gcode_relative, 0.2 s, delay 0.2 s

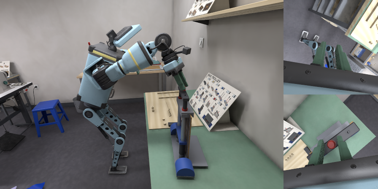R 518 -642 1163, 41 -24 -88, -51 -86 0, 30. L 292 457 935, 20 -55 -81, 29 -76 58, 23. Base. Camera 337 -1248 1403, -1 91 -40, 100 -2 -7

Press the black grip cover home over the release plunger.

T1 G91 G1 X-5.0 Y2.6 Z8.5 A0.0 B0.0 C0.0 S30.9
